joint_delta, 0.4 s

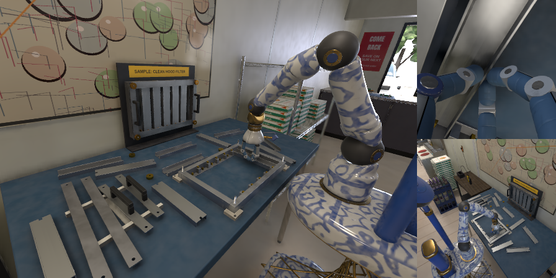R joints -55 30 -55 122 28 45 -107, 425 41 886, -2 -8 -100, 0 100 -8, 4, tips 0 -12 147, 7 5 146, -8 5 145. Torso joints 501. Base. Camera 67 774 1301, 60 -70 -39, -74 -67 7

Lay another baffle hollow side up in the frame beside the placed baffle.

R492485472472474544538510t500495499i508503500m494503500 B500500500
